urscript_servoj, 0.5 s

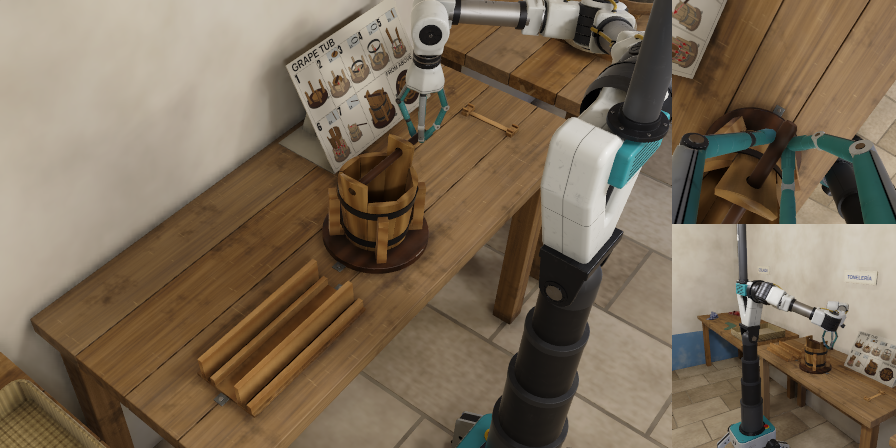R joints 57 52 -62 96 -109 94 38, 504 -242 206, 0 1 -100, -100 -2 0, 10, tips 0 -16 198, 3 8 195, -4 8 196. Torso joints 523. Base. Camera -329 1047 1459, 45 -54 -71, -77 -64 0
servoj([1.0033, 0.9089, -1.0741, 1.6799, -1.9014, 1.6368, 0.6593])
rq_move(241)
set_thumb([0.000, -0.016, 0.198])
set_index([0.003, 0.008, 0.195])
set_middle([-0.004, 0.008, 0.196])
set_torso([0.523])
set_base([0.000, 0.000, 0.0000])

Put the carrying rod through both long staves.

servoj([1.0055, 0.8825, -1.0779, 1.6865, -1.9115, 1.6396, 0.6894])
rq_move(211)
set_thumb([0.000, 0.014, 0.186])
set_index([-0.022, -0.013, 0.180])
set_middle([0.022, -0.013, 0.180])
